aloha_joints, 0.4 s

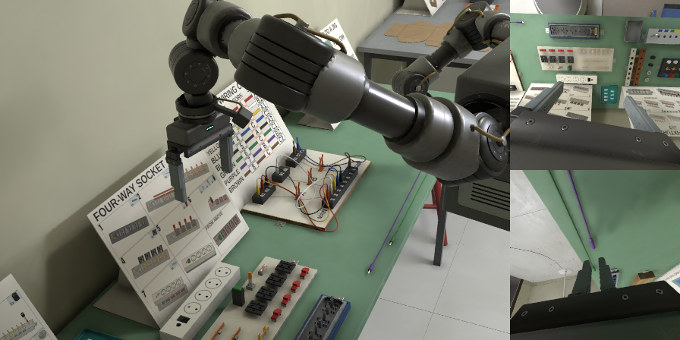R joints 84 45 -124 100 -78 -34 -131, 464 -497 70, 12 -54 -84, 98 22 0, 15. L joints 150 51 -142 103 -83 32 127, 450 470 429, 0 0 -100, 0 100 0, 110. Torso joints 799. Base. Camera -252 1170 998, 56 -67 -49, -78 -62 -5
[2.622, 0.894, -2.485, 1.797, -1.450, 0.563, 2.219, 1.00, 1.463, 0.790, -2.158, 1.740, -1.361, -0.602, -2.278, 0.13, 0.799, 0.000, 0.000, 0.000]

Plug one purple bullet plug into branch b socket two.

[2.624, 0.894, -2.483, 1.802, -1.450, 0.563, 2.223, 1.00, 1.386, 0.606, -2.319, 1.621, -1.390, -0.679, -2.075, 0.13, 0.799, 0.000, 0.000, 0.000]
